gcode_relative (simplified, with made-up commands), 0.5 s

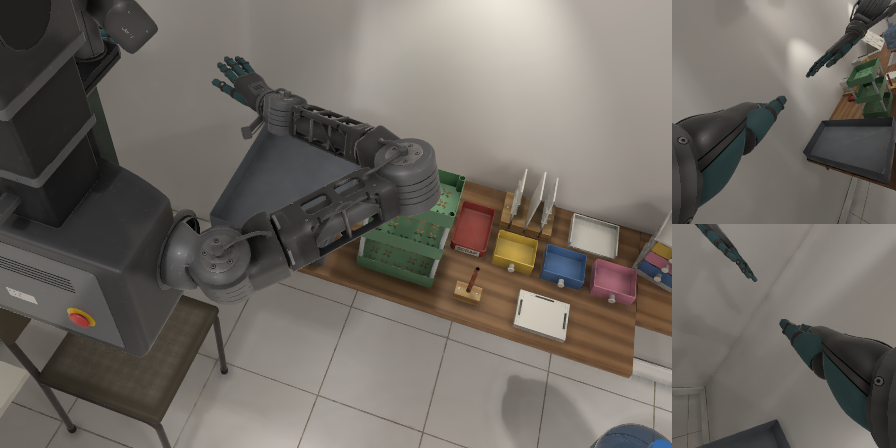R 560 -31 487, 32 37 -87, 55 68 49, 30, tips 59 103 75, 26 143 98, 4 153 103, -18 144 98. L 493 320 532, 29 -23 -93, -71 60 -38, 28, tips 55 -104 74, 26 -140 101, 4 -154 102, -17 -145 97. Base. Camera -451 -539 1500, 60 15 -79, 32 -94 6

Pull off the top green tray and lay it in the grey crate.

T1 G91 G1 X0.0 Y0.0 Z0.0 A0.0 B0.0 C0.0 S28.6
T1 M100 (thumb) -3.1 1.2 -0.3
T2 G91 G1 X0.0 Y0.0 Z0.0 A0.0 B0.0 C0.0 S28.5
M100 (base) 7.3 -0.3 -5.0
